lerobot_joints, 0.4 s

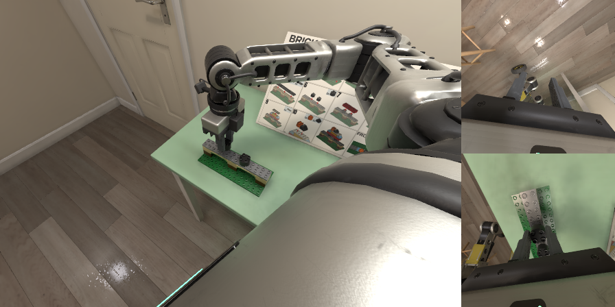R joints 74 60 -81 123 -100 90 44, 361 -225 93, 0 -1 -100, 32 -95 1, 30. L joints 67 101 -63 128 96 -91 89, 279 400 171, 0 0 -100, 88 -48 0, 46. Torso joints 354. Base. Head -37 53. Camera 99 -45 459, 48 -37 -80, -60 -80 0
{"right_j1.pos": 73.9, "right_j2.pos": 60.2, "right_j3.pos": -81.2, "right_j4.pos": 123.2, "right_j5.pos": -99.8, "right_j6.pos": 90.2, "right_j7.pos": 43.6, "right_grip.pos": 27, "left_j1.pos": 66.9, "left_j2.pos": 101.5, "left_j3.pos": -62.6, "left_j4.pos": 128.4, "left_j5.pos": 96.3, "left_j6.pos": -90.7, "left_j7.pos": 89.2, "left_grip.pos": 42, "t1.pos": 354.3, "forward.pos": 0.0, "left.pos": 0.0, "turn_left.pos": 0.0, "pan.pos": -37.2, "tilt.pos": 52.7}

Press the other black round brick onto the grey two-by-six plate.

{"right_j1.pos": 73.0, "right_j2.pos": 60.0, "right_j3.pos": -81.7, "right_j4.pos": 123.4, "right_j5.pos": -100.8, "right_j6.pos": 89.4, "right_j7.pos": 43.9, "right_grip.pos": 0, "left_j1.pos": 66.9, "left_j2.pos": 101.5, "left_j3.pos": -62.6, "left_j4.pos": 128.4, "left_j5.pos": 96.3, "left_j6.pos": -90.7, "left_j7.pos": 89.3, "left_grip.pos": 42, "t1.pos": 354.4, "forward.pos": 0.0, "left.pos": 0.0, "turn_left.pos": 0.0, "pan.pos": -37.2, "tilt.pos": 52.7}
